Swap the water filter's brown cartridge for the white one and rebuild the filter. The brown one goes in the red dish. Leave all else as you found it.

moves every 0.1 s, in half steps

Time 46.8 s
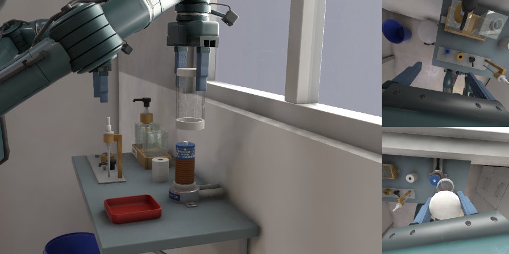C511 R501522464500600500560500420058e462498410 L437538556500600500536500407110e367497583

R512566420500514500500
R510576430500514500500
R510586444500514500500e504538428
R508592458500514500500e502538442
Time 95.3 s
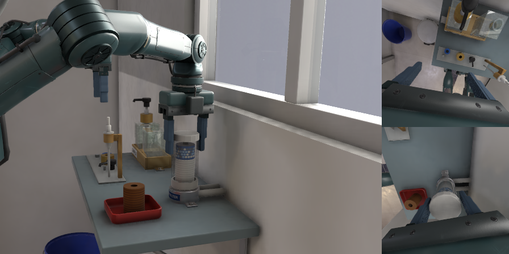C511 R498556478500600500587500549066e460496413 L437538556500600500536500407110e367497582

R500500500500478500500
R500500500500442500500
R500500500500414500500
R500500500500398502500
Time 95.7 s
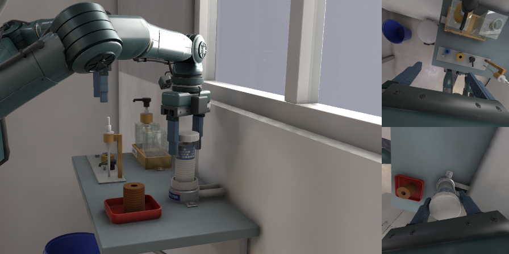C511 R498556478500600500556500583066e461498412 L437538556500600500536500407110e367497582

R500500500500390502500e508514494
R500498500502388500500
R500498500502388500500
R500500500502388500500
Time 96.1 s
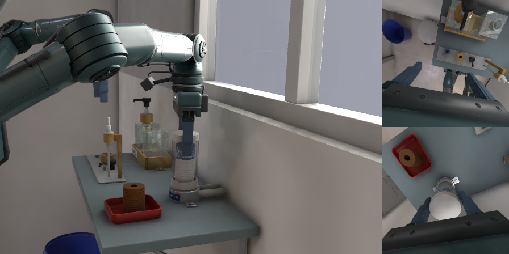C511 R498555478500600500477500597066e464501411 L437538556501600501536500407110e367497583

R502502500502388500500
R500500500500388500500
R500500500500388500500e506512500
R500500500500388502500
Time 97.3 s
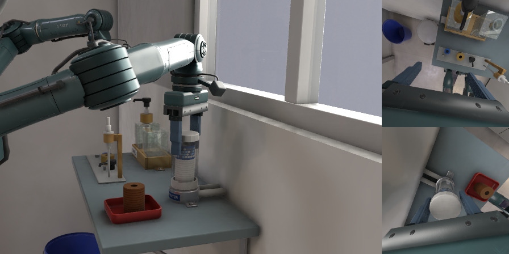C511 R498556478500600499460499408066e469512410 L437538556501600501536500407110e367497583

R500500500502388502500
R500500500502390500500
R500500500500404500500e500504500
R500500500500424500480
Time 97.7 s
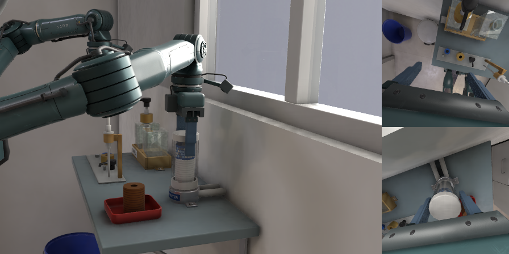C511 R498556478500600500533500406066e469514409 L437539556500600500536500407110e367497583

R500500500500454500500
R500500500500478500500
hold
hold
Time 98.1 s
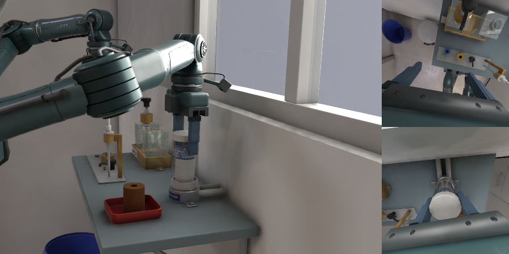C511 R498556478500600500547500412058e470515410 L437538556500600500536500407110e367497582

R500500500500530500500
R500500500500560500500
R500500500500586500500
R500502500500604500500
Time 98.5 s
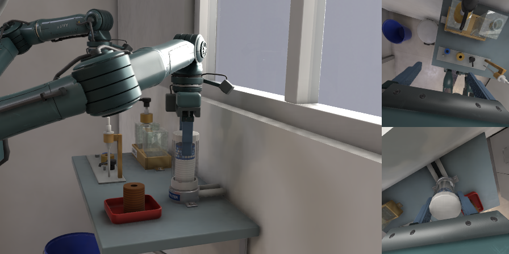C511 R498556478500600500501500400058e469514409 L437538556501600501536500407110e367497582

R500502500498612500500e494484500
R500502500498612500500
R500502500498612500500
R500502500498612500500
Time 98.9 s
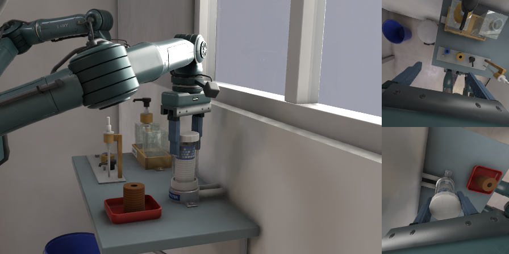C511 R498556478500600501427501432058e468511409 L437538556501600501536500407110e367497582

R500502500498612500500
R500502500496612500500e492482506
R500502500496612500500
R500502500496612500500
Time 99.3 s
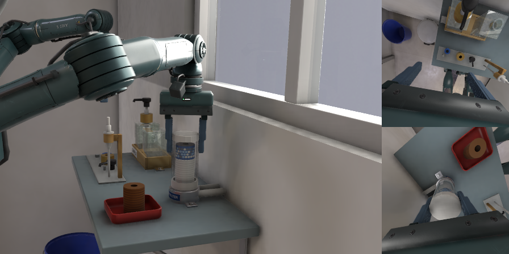C511 R498556478500600501400500508058e467508409 L437538556500600500536500407110e367497583

R500502500498612502500
R500502500498612502500e492482506
R500502500498612502500
R500502500498612502500
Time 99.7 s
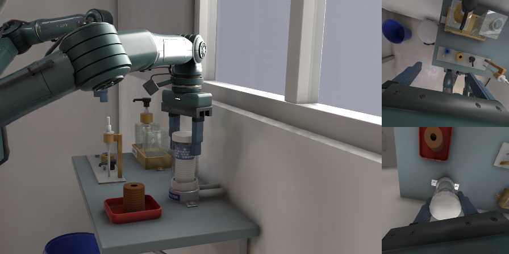C511 R498556478501600501439500579058e465504410 L437538556501600501536500407110e367497583

R500502500498614502500
R500502500498614502500
R500502500498612502500e488480510
R500502500498612502500
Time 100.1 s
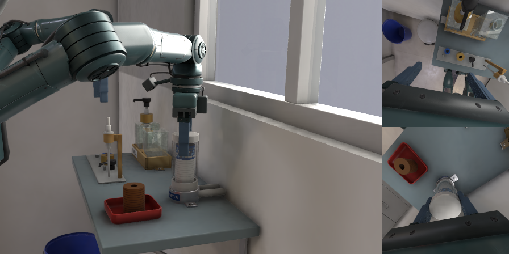C511 R498556478501600501517499599058e463501411 L437539556500600500536500407110e367497583

R500502500498612502500
R500502500498610502500
R500502500498596502500
R500502500498576502500
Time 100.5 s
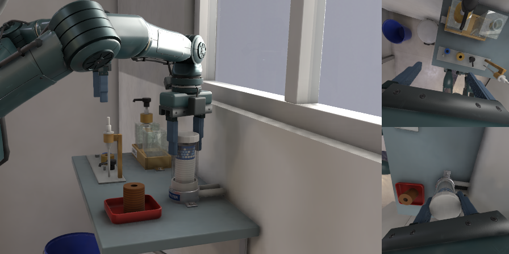C511 R498556478501600501580499561058e461497412 L437538556501600500536500407110e367497582

R500502500498546502500
R500502500498522502500
hold
hold
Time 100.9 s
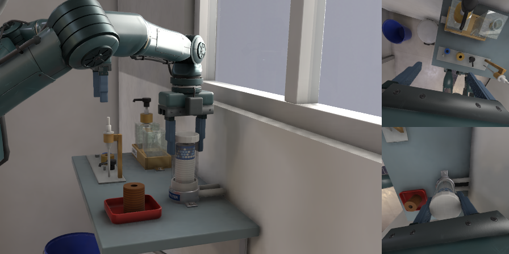C511 R498556478501600501588499548058e460496412 L437538556501600501536500407110e367497582

R500502500498518502500
R500502500498534502500e494490510
R500502500498538502500
R500502500498536502500
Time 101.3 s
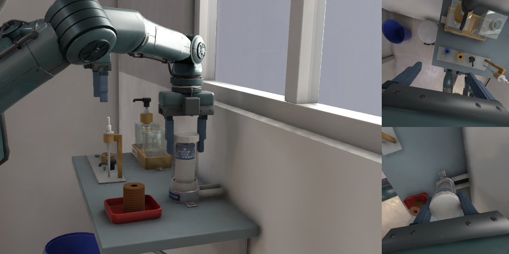C511 R498556478501600501596499528058e459494413 L437538556501600501536500407110e367497582

R500502500498532502500
R500502500498526504500
R500502500498516504500
hold
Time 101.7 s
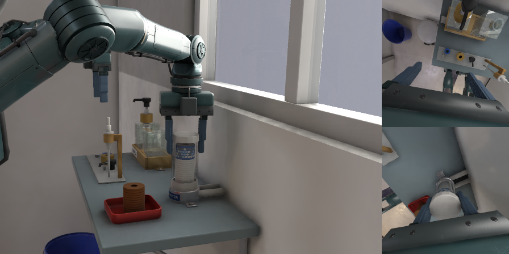C511 R498556478501600500599499516058e459494414 L437538556501600501536500407110e367497583

hold
R500502500500506502518
hold
hold
hold
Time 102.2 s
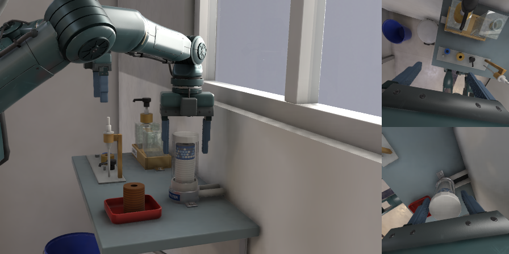C511 R499556478501600501599499514076e459494414 L437538556500600500536500407110e367497583

R498496500498502502534
R500486500498498502500
R500472500500494500500
R500450500
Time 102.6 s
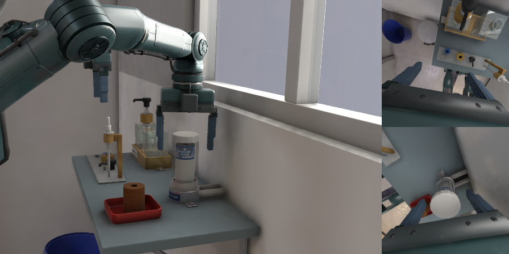C511 R498553478500600500599500515102e458493415 L437538556500600500536500407110e367497583

R500432498
R494426498
R484432496
R466448488
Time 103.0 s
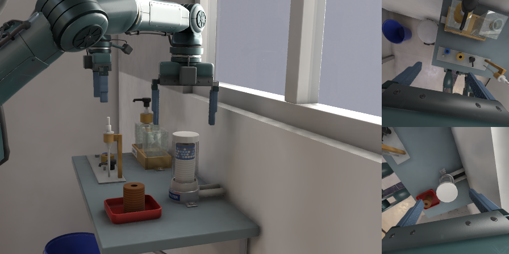C511 R497539477500600500599500516110e455489415 L437538556500600500536500407110e367497583

R454462484
R458474486
R470486490
R484494494
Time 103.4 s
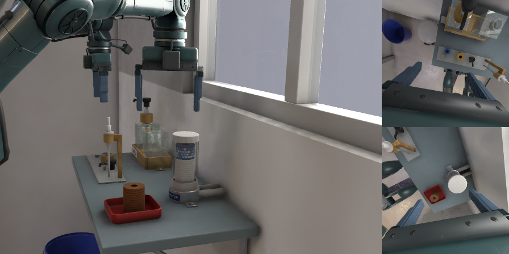C511 R488533474500600500599500516110e451485409 L437538556500600500536500407110e367497583

hold
hold
hold
hold
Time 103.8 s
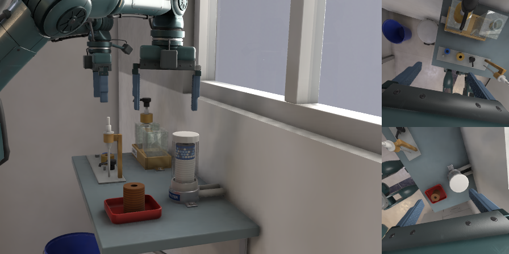C511 R488532474500600500599500516110e451484409 L437538556500600500536500407110e367497583

hold
hold
hold
hold
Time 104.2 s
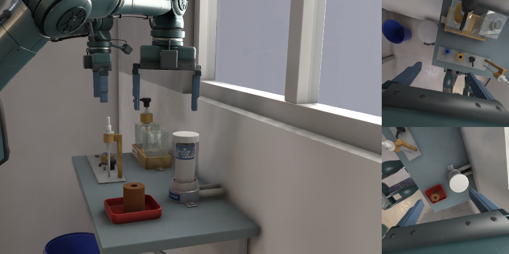C511 R488532474500600500599500516110e451484409 L437538556500600500536500407110e367497583

done
